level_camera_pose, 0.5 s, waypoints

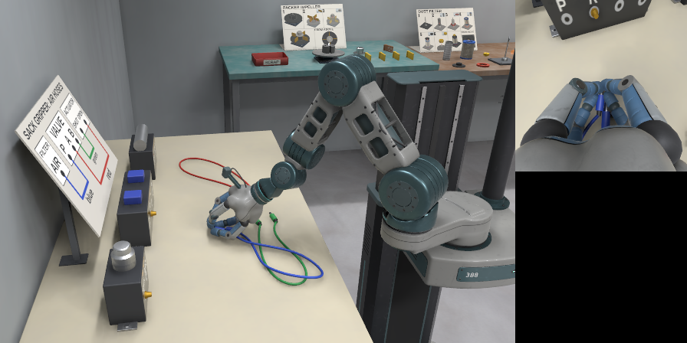R -120 720 1121, -75 64 17, 60 54 59, 4, tips 0 -5 157, 11 0 158, 0 18 156, -20 0 155. Base. Camera 747, 0 45 89, 100 0 0
R470680530425564517560554559004t500500500i500500500m500500500r500500500 B500500500

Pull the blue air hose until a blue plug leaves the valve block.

R476669529425564517560554559036t500479501i515500500m500510502r492500502
